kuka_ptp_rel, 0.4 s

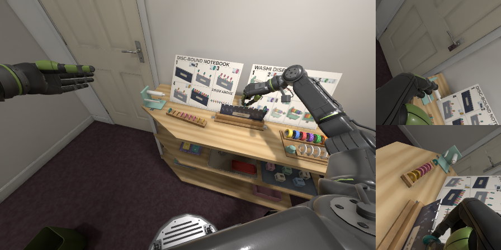R joints 52 63 -32 73 98 -74 -66, 545 -442 139, 25 -5 -97, 51 86 9, 0, tips 15 38 124, 17 56 126, 7 45 62, -10 43 56, -22 42 51. L joints 59 52 -23 119 65 -71 120, 522 171 389, 39 -90 -20, -83 -44 34, 96, tips 15 12 123, 21 -106 124, 4 -106 125, -13 -107 122, -28 -104 102. Torso joints 356. Base. Camera 100 -20 544, 67 -16 -73, -24 -97 0

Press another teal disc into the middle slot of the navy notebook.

R: PTP_REL {A1 -0.04, A2 0.02, A3 0.02, A4 -0.05, A5 0.04, A6 0.00, A7 -0.08}
R: GRIP(4.2)
R: SET_thumb({thumb_x -0.1, thumb_y -3.9, thumb_z 0.2})
R: SET_index({index_x -1.1, index_y 3.8, index_z -1.0})
R: SET_middle({middle_x 0.1, middle_y -1.5, middle_z 8.1})
R: SET_ring({ring_x 0.2, ring_y -2.7, ring_z 7.8})
R: SET_little({little_x 0.6, little_y -2.5, little_z 6.7})
